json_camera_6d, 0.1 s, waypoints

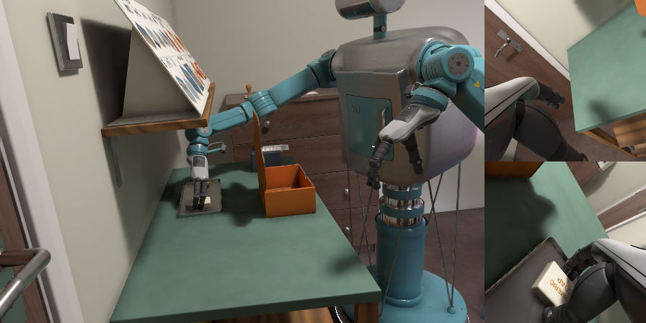R -131 120 1135, -11 96 25, 13 27 -95, 55, tips 15 12 125, 21 83 125, 4 82 126. L 302 26 738, 9 95 28, 91 -20 37, 96, tips 15 12 123, 21 -106 124, 4 -106 125. Base. Camera 1205, -9 -95 -28
{"right": {"position": [-0.131, 0.120, 1.135], "rotation": [0.985, 0.072, 0.156, 0.132, 0.268, -0.954], "gripper": 0.055, "thumb": [0.015, 0.012, 0.125], "index": [0.021, 0.083, 0.125], "middle": [0.004, 0.082, 0.126]}, "left": {"position": [0.302, 0.026, 0.738], "rotation": [-0.406, -0.225, 0.886, 0.909, -0.198, 0.366], "gripper": 0.096, "thumb": [0.015, 0.012, 0.123], "index": [0.021, -0.106, 0.124], "middle": [0.004, -0.106, 0.125]}, "base": [0.000, 0.000, 0.000]}

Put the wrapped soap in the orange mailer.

{"right": {"position": [-0.131, 0.121, 1.136], "rotation": [0.985, 0.072, 0.157, 0.132, 0.271, -0.953], "gripper": 0.044, "thumb": [0.015, 0.018, 0.125], "index": [0.021, 0.076, 0.125], "middle": [0.004, 0.075, 0.126]}, "left": {"position": [0.302, 0.026, 0.738], "rotation": [-0.406, -0.225, 0.886, 0.909, -0.198, 0.366], "gripper": 0.096, "thumb": [0.015, 0.012, 0.123], "index": [0.021, -0.106, 0.124], "middle": [0.004, -0.106, 0.125]}, "base": [0.000, 0.000, -0.001]}
